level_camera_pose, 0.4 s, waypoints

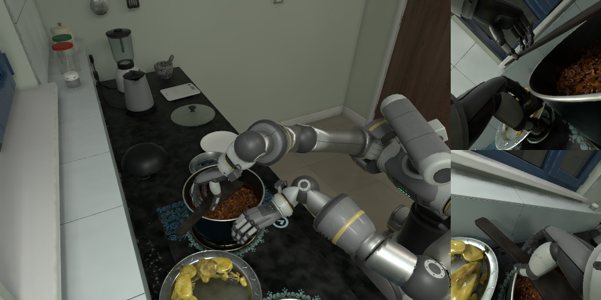R -71 586 562, -11 95 -29, -93 0 36, 25, tips 13 20 104, 17 57 105, 3 59 104, -10 60 102, -23 54 92. L 28 676 539, -43 88 -18, 82 47 34, 42, tips 13 -13 105, 18 -68 105, 3 -68 105, -10 -65 102, -23 -67 92. Camera 877, -2 59 81, 100 3 0
R482647390489595471407500536025t500500500i500500500m500500500r500500500l500500500 L507669385457588482582547534042t500500500i500500500m500500500r500500500l500500500

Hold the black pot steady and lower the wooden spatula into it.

R482647391489595471407500536010t500521494i500490497m501493497r500495499 L507669385457588482582547534020t501483497i500511499m500506499r500503500l500504500
